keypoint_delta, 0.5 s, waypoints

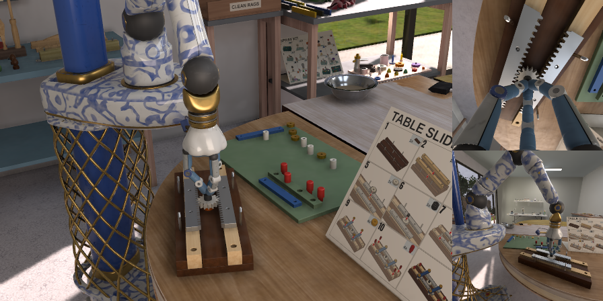R -66 576 1045, 0 100 0, 100 0 -1, 0, tips 0 -6 147, 6 5 147, -6 4 147. Base. Camera 1426, -2 42 91, 100 4 0

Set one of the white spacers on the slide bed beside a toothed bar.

R654499610476499502522499499t500487500i511506500m489506500
